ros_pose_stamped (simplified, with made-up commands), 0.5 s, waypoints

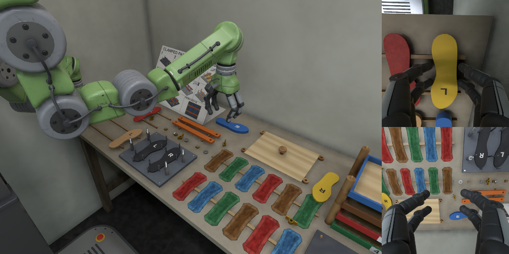R 539 -328 241, 0 0 -100, 0 100 0, 58, tips 18 -37 147, 18 37 147, -18 37 147, -18 -37 147. L 376 414 19, 0 0 -100, 0 100 0, 48, tips 18 31 147, 18 -32 146, -18 -32 147, -18 32 147. Base. Camera -69 -735 709, 60 55 -59, 67 -75 -1
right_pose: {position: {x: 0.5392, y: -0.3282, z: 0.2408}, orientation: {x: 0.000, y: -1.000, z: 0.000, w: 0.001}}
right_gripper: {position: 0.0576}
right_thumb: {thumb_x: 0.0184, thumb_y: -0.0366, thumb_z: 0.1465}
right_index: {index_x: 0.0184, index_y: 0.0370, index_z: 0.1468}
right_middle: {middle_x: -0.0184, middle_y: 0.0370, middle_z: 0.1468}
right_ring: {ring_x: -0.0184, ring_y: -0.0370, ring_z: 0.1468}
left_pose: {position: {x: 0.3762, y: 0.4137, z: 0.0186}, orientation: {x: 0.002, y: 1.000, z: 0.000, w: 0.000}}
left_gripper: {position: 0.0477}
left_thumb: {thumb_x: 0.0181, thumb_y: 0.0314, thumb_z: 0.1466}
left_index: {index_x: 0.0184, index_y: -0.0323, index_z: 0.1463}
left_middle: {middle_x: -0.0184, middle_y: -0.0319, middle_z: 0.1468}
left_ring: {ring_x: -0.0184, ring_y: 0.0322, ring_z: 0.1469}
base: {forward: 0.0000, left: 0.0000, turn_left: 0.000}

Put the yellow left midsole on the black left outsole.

right_pose: {position: {x: 0.5389, y: -0.3290, z: 0.2403}, orientation: {x: 0.000, y: -1.000, z: 0.000, w: 0.000}}
right_gripper: {position: 0.0579}
right_thumb: {thumb_x: 0.0184, thumb_y: -0.0359, thumb_z: 0.1460}
right_index: {index_x: 0.0184, index_y: 0.0374, index_z: 0.1463}
right_middle: {middle_x: -0.0184, middle_y: 0.0374, middle_z: 0.1463}
right_ring: {ring_x: -0.0184, ring_y: -0.0374, ring_z: 0.1463}
left_pose: {position: {x: 0.3763, y: 0.4133, z: 0.0182}, orientation: {x: 0.003, y: 1.000, z: 0.000, w: 0.001}}
left_gripper: {position: 0.0210}
left_thumb: {thumb_x: 0.0186, thumb_y: 0.0200, thumb_z: 0.1436}
left_index: {index_x: 0.0184, index_y: -0.0154, index_z: 0.1423}
left_middle: {middle_x: -0.0184, middle_y: -0.0143, middle_z: 0.1421}
left_ring: {ring_x: -0.0184, ring_y: 0.0141, ring_z: 0.1423}
base: {forward: -0.0005, left: -0.0001, turn_left: 0.000}
